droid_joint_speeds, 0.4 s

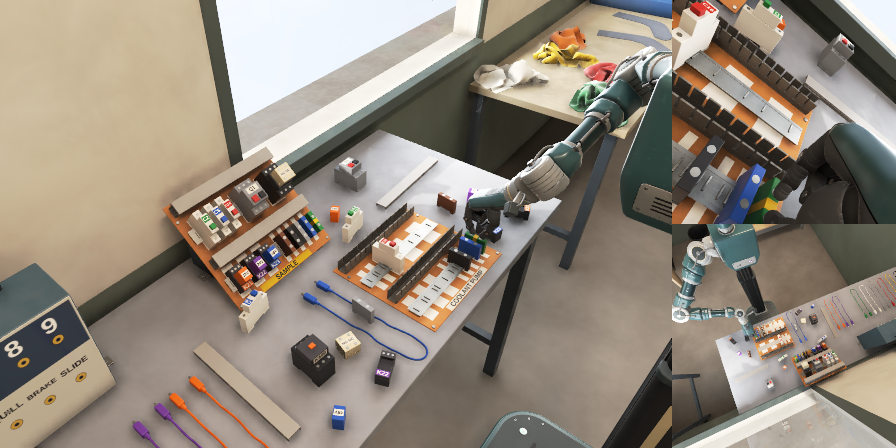R joints 44 53 -99 121 -2 -67 95, 378 -118 58, 2 1 -100, 100 3 2, 2, tips 15 35 123, 16 60 125, 6 43 74, -10 40 66, -22 39 60. Torso joints 843. Base. Camera 10 781 883, 51 -56 -65, -76 -65 -3

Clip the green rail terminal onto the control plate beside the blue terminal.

[0.01, 0.02, 0.03, 0.06, 0.02, -0.03, -0.02, 0.90, 0.001, 0.003, -0.001, 0.001, -0.008, -0.001, 0.000, 0.000, 0.000, 0.000, 0.000, 0.000, 0.000, 0.000, 0.000, 0.001, 0.000, 0.000, 0.000]
